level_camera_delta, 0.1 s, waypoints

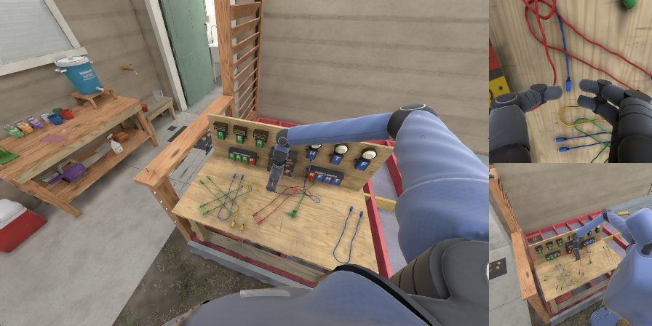R 181 835 609, -1 100 -1, -45 -2 -89, 25, tips 0 -24 159, 15 23 160, -15 23 160. Camera 912, 0 72 69, 100 0 0

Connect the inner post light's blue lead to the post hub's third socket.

R500533505501490500501t500500500i500500500m500500500
